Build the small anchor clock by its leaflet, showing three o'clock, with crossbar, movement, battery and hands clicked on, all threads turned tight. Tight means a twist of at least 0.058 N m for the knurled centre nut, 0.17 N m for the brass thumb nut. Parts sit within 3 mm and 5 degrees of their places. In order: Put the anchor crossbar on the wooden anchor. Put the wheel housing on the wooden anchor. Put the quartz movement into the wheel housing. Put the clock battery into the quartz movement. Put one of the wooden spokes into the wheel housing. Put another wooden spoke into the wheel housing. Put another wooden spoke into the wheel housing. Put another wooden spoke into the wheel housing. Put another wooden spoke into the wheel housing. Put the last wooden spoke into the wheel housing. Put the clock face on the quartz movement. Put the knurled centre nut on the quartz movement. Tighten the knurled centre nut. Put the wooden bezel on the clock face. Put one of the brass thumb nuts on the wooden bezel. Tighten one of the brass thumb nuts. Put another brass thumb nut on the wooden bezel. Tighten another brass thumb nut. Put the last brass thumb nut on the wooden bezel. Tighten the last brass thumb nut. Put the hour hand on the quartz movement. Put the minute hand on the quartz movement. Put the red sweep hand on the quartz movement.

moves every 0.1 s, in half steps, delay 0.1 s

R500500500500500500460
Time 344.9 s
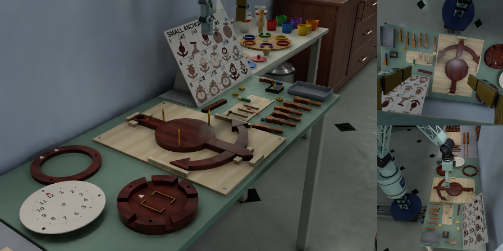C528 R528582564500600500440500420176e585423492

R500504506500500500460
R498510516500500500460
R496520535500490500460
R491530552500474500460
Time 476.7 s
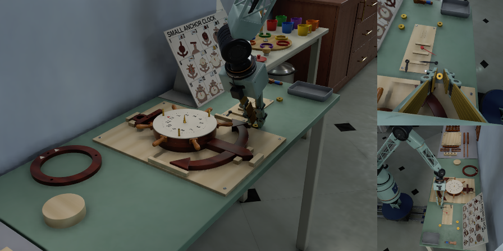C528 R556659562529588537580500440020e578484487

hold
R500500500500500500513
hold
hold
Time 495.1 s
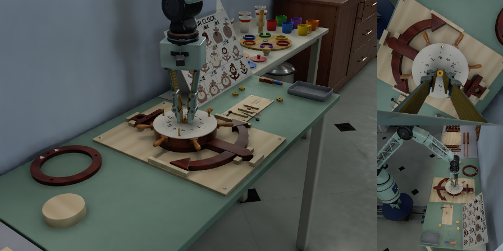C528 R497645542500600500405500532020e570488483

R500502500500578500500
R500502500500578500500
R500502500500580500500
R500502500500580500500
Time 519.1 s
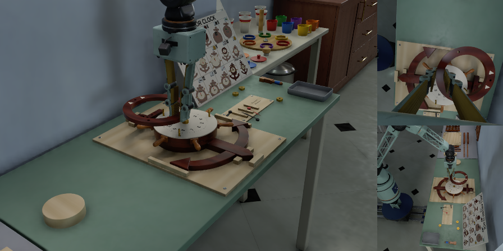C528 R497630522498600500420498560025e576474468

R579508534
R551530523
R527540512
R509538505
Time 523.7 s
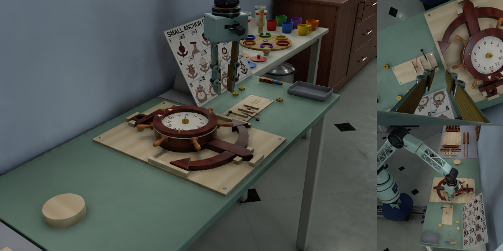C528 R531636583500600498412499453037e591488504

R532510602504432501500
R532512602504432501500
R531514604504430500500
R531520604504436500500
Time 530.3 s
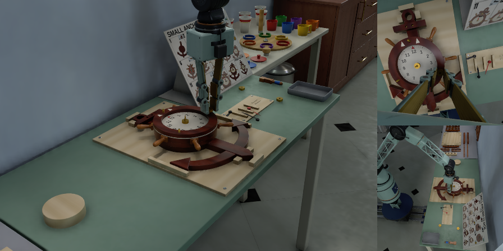C528 R517640552500600500584500555023e582481488

R500504500500534500500
R500504500500568500500
R500504500500582500500
R500504500500582500500
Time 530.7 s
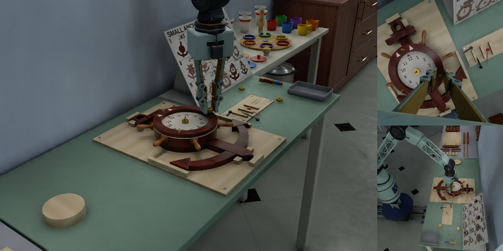C528 R517640552500600500597500525023e582481488

R500504500500582500500
R500504500500580500500
R502504501500582500500
R502504501500582500500
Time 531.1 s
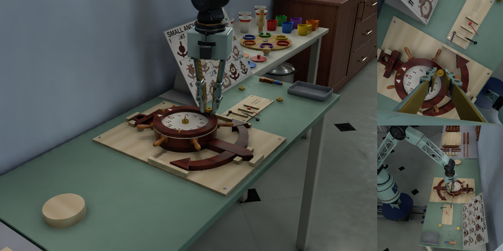C528 R517640552500600500594500465023e582481488

R502504501500582500500
R502504501500582500500
R502502501500582500500
R502502501500582500500
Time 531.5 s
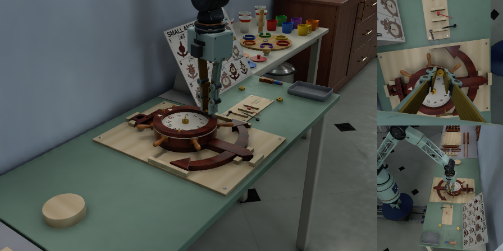C528 R516640552500600500555501417023e582481488

R503502499500582500500
R503502499500582500500
R503502499498580499500
R504502500498582499500
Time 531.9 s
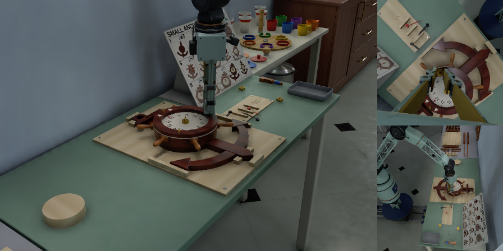C528 R516640552499600501497501400023e582481487

R503502499498582499500
R503502499500582500500
R501502498500582500500
R501502498500582500500
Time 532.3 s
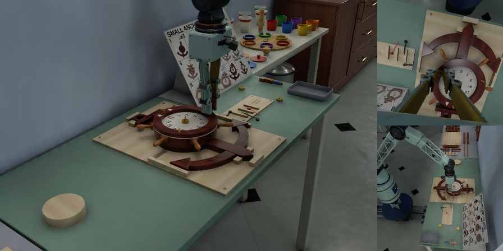C528 R517641552500600501439500421022e582481488

R501502498498580499500
R501502498498580499500
R503502499500580500500
R503502499500580500500
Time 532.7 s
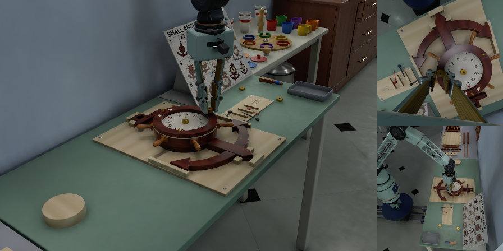C528 R517641552500600500404500471022e582481488

R501502498498582499500
R501502498497582501500
R501502498500580500500
R503502499500580500500
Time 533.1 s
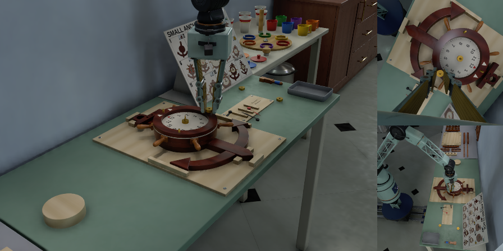C528 R517641552500600500405500532022e582481488

R501502498500580500500
R501502498500582500500
R501502498500580500500
R503502499499580502500
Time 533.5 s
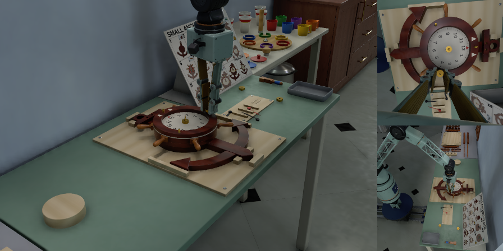C528 R517641552500600501441500581022e582482487

R503502499499582502500
R501502498500582500500
R501502498498580499500
R501502498498580499500
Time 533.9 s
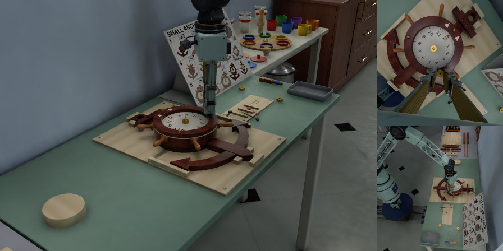C528 R517641552500600501499499600022e582481487

R501502498500582500500
R501502498500572500500
R501502498498540499500
hold
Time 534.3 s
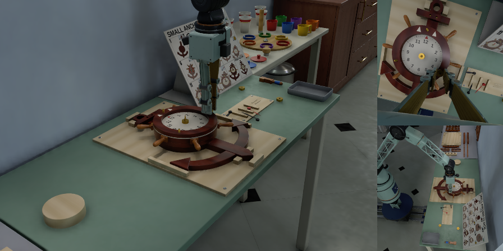C528 R517641552500600501551500586022e582481488

hold
R500500500500500500500
hold
hold
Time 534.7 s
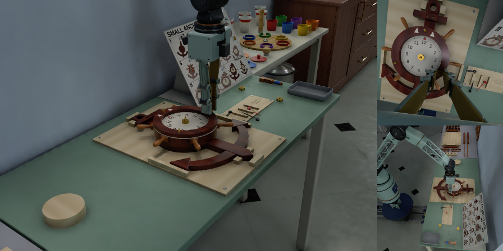C528 R517641552500600500553500585022e582482488

hold
hold
R500500500500500500510
R500500500500500500509
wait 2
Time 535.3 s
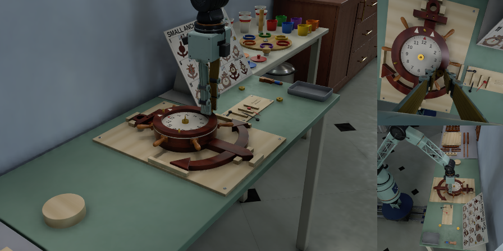C528 R517641552500600500553500585032e582482488

R500500500500482500500
R500500500500454500500
R501500498500434500500
R501500498500428500500
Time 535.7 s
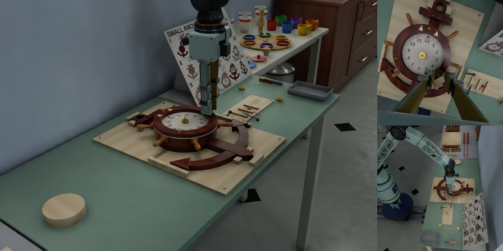C528 R517641552500600500539500592031e582482488

R500500500500424500500
R499500502500422500500
R500500500500422500500
R500500500500422500500
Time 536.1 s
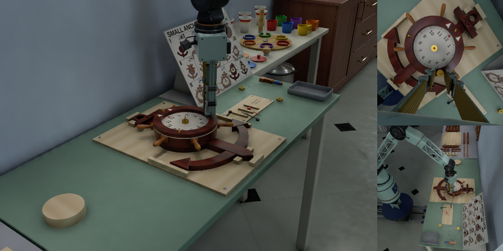C528 R517641552500600500482500598031e582482488

R500500500500420500500
R500500500500422500500
R500500500500422500500
R500500500500422500500
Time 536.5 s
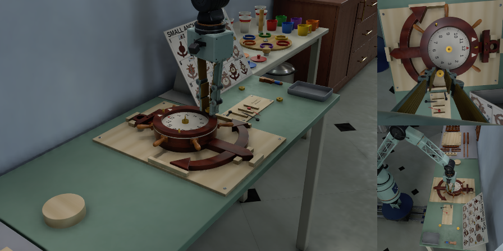C528 R517641552500600500429499570031e582481488

R500500500500422500500
R500500500500422500500
R500500500501422498500
R500500500501422498500
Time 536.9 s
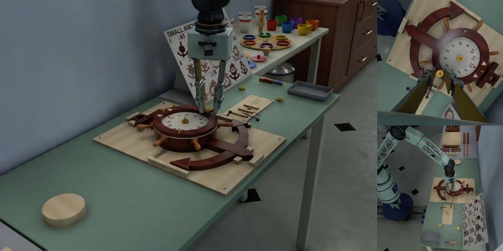C528 R517641552499600500402499518031e582481488

R500500500500422500500
R502500501500422500500
R500500500500422500500
R500500500500422500500
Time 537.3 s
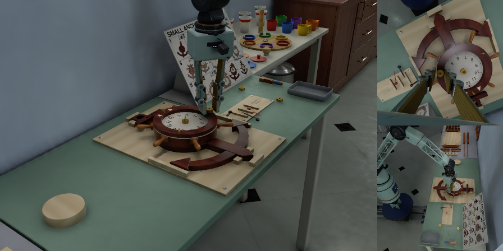C528 R517641552500600500409500459031e582481488

R500500500500422500500
R500500500500422500500
R500500500500422500500
R500500500500422500500
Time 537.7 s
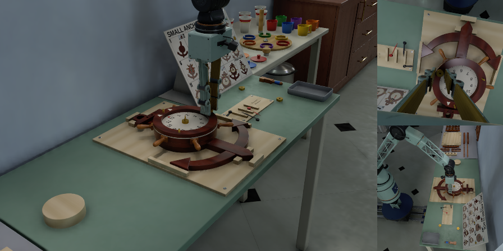C528 R517641552500600500448500414031e582481488

R500500500501420498500
R500500500501420498500
R500500500500422500500
R500500500500422500500
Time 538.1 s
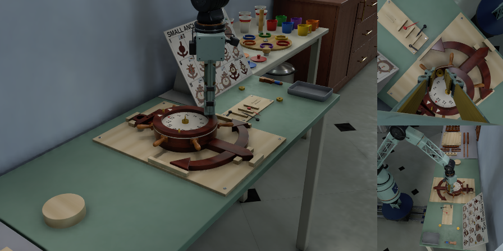C528 R517641552500600500507500400031e582482488

R500500500500422500500
R500500500500422500500
R500500500500422500500
R500500500500422500500
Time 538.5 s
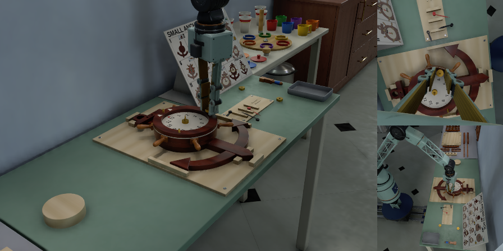C528 R517641552500600500562500422031e582482488

R500500500500422500500
R500500500500422500500
R500500500500422500500
R500500500500422500500
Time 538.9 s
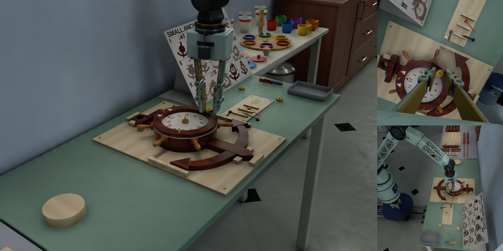C528 R517641552500600500596500471031e582482488

R500500500500424500484
R500500500500450500500
R500500500500480500500
hold
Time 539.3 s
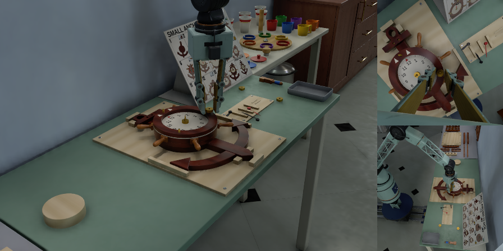C528 R517641552500600500598500522028e582482488

hold
hold
R500500500500504500500
R500500500500528500490
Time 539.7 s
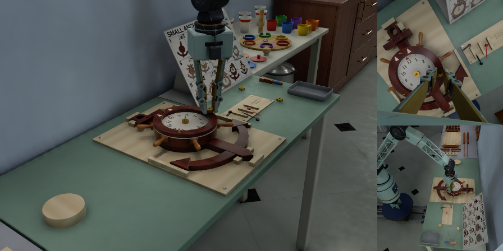C528 R517641552500600500597500523022e582482488

R500502500500558500500
R500502500500576500500
R500502500500578500500
R500502500500578500500
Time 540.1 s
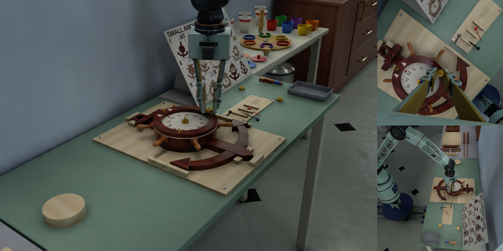C528 R517641552500600500598500478022e582482488

R500502500500578500500
R500502500500578500500
R500502500500578500500
R500502500500578500500
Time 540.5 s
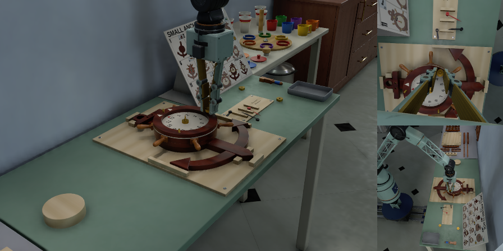C528 R517641552500600500568500427022e582482488

R500502500500580500500
R500502500500580500500
R500502500500578500500
R500502500500578500500
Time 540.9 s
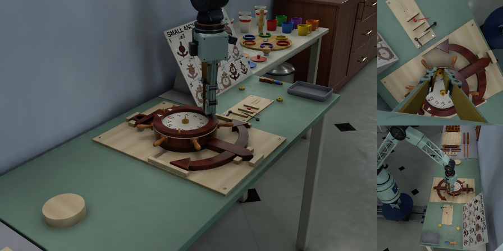C528 R517641552500600500515500401022e582482488

R500502500500578500500
R501502498500578500500
R501502498500578500500
R501502498500578500500
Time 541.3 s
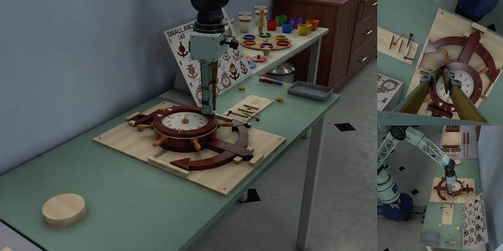C528 R517641552500600500456500410022e582482488

R501502498500580500500
R501502498500578500500
R501502498500578500500
R501500498500580500500
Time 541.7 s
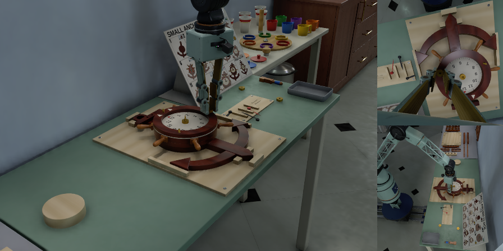C528 R517641552500600500413500451022e582482488

R501500498500578500500
R501500498500578500500
R501500498500578500500
R501500498500578500500
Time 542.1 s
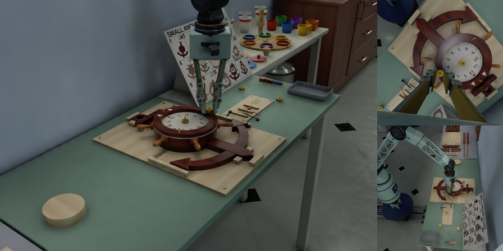C528 R517641552500600500400500509022e582482488

R501500498500578500500
R501500498500578500500
R501500498500580500500
R501500498500580500500
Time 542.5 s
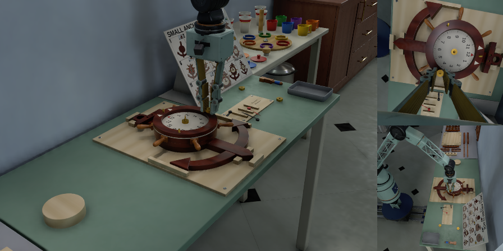C528 R517641552500600500423500564022e582482488

R501500498500578500500
R500500500500578500500
R500500500500578500500
R498500499500578500500
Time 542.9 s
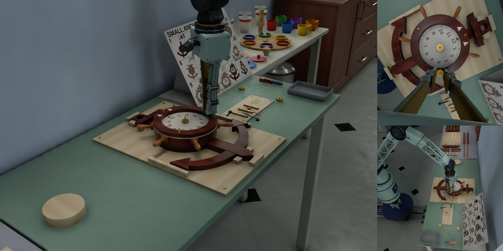C528 R517641552500600500474500596022e582482488

R498500499500578500500
R500500500500578500500
R500500500500578500500
R500500500500564500500
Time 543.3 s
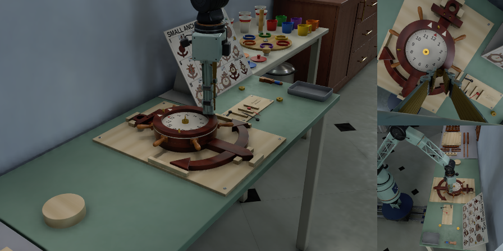C528 R517641552500600500533500594022e582482488

R500500500500532500500
hold
hold
R500500500502500501510
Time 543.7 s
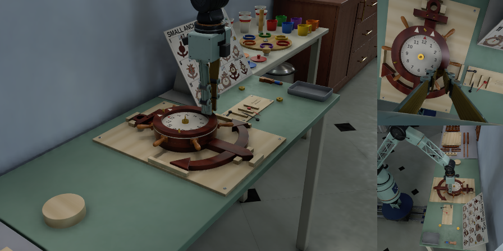C528 R517641552500600500552500585022e582482488

R500500500502500501509
hold
hold
R500500500500496500500
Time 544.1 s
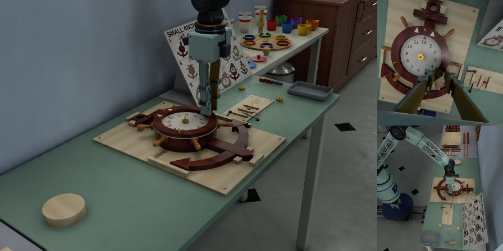C528 R517641552500600501553500585031e582482488

R500500500500470500500
R500500500498438499500
R500500500498424499500
R500500500500422500500
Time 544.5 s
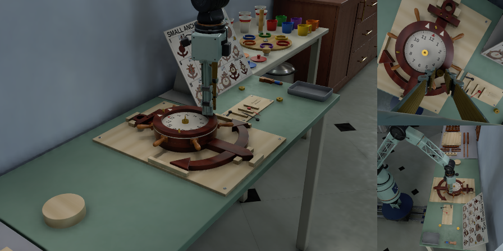C528 R517641552500600500524500597031e582482488

R500500500500422500500
R500500500500420500500
R500500500500420500500
R500500500500422500500
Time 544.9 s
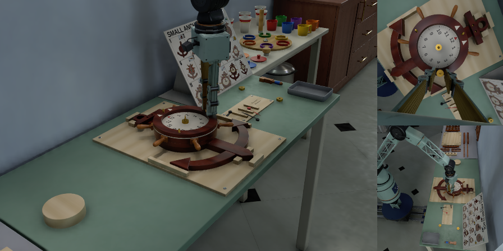C528 R517641552500600500464500593031e582482488

R500500500500422500500
R500500500500422500500
R500498500500422500500
R500500500500422500500
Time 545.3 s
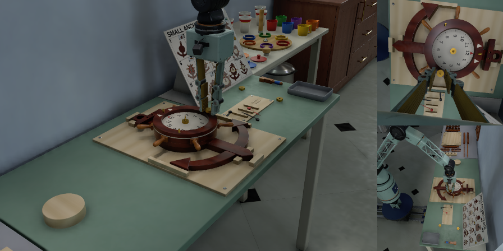C528 R517641552500600500418500557031e582482488

R500502500500422500500
R500500500500422500500
R500500500500422500500
R500500500500422500500
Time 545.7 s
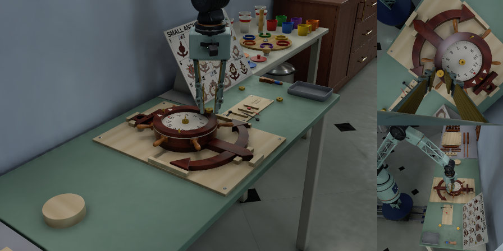C528 R517641552500600500400500500031e582482488

R500500500500422500500
R500500500500422500500
R500500500500422500500
R500500500500422500500
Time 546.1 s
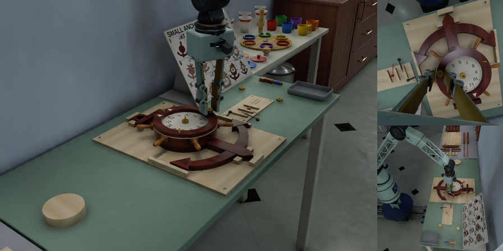C528 R517641552500600500418500443031e582482488

R500500500500422500500
R500500500500422500500
R500500500501420498500
R500500500501422498500
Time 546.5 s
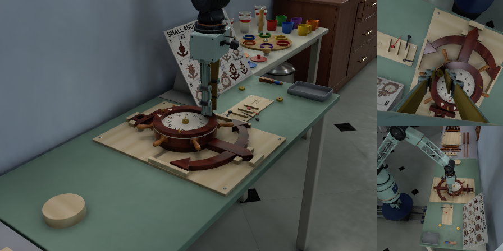C528 R517641552500600500465500406031e582482488

R498500499500422500500
R500500500500422500500
R500500500500422500500
R500500500500422500500
